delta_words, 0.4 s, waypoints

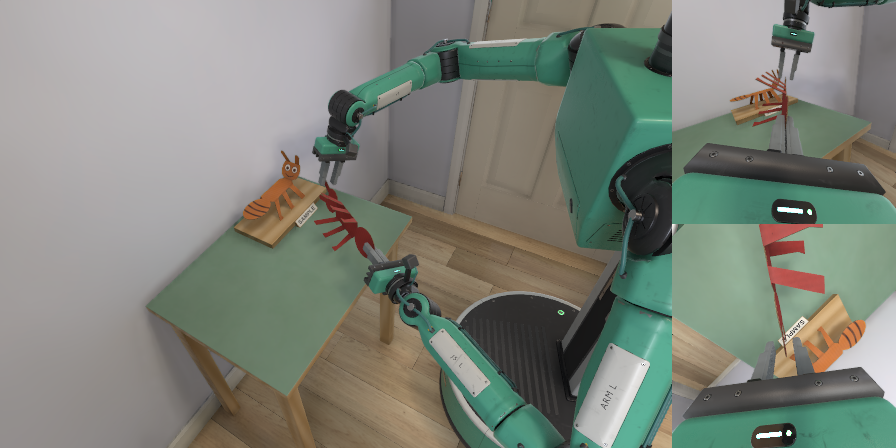R -73 723 903, -30 94 -14, -84 -33 -43, 26. L 27 761 680, -46 0 89, 84 34 43, 0. Camera 1543, -5 70 71, 100 7 0

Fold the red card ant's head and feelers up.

R left 17 down 50 near 8 L right 0 close 1
